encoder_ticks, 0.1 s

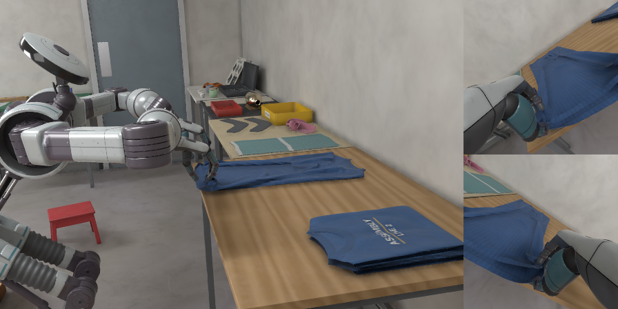R joints 134 48 -100 138 46 -88 98, 632 -93 70, 14 0 -99, 99 -8 14, 30, tips 22 33 153, 30 84 154, 6 83 154. L joints 123 67 -87 136 -133 73 -109, 653 203 69, 14 -2 -99, -99 8 -14, 30, tips 21 -33 153, 30 -83 155, 6 -83 154. Torso joints 272. Base. Camera 446 -1665 608, 18 94 -28, 98 -20 -5
3578,2593,915,3618,2567,1044,3161,30,22,33,153,30,84,154,6,83,154,3445,2811,1059,3601,531,2874,812,30,21,-33,153,30,-83,155,6,-83,154,272,0,0,2048

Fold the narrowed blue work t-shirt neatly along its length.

3595,2593,942,3598,2637,1047,3130,30,22,33,153,30,84,154,6,84,155,3471,2799,1076,3580,605,2897,782,30,21,-32,153,30,-83,155,6,-83,154,272,0,0,2048
